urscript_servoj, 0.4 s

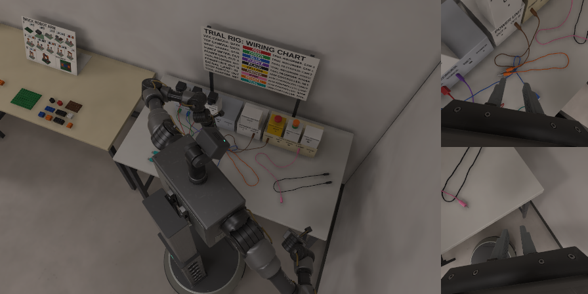R joints 4 62 -45 124 -31 -51 86, 367 -337 118, 45 10 -89, 20 -98 -1, 24. L joints 36 67 -56 131 -66 -36 111, 391 342 209, 34 -16 -93, -42 -91 0, 36. Torso joints 927. Base. Camera -189 -465 1874, 28 38 -88, 79 -61 -1
servoj([0.0729, 1.0792, -0.7925, 2.1591, -0.5412, -0.8901, 1.5089]) # right
rq_move(200) # right
servoj([0.6241, 1.1725, -0.9813, 2.2876, -1.1535, -0.6211, 1.9339]) # left
rq_move(172) # left
set_torso([0.927])
set_base([0.000, 0.000, 0.0000])

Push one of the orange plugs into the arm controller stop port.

servoj([0.0716, 1.0798, -0.7924, 2.1604, -0.5392, -0.8907, 1.5080]) # right
servoj([0.6234, 1.1775, -0.9802, 2.2914, -1.1525, -0.6193, 1.9343]) # left
set_base([0.000, 0.000, 0.2489])
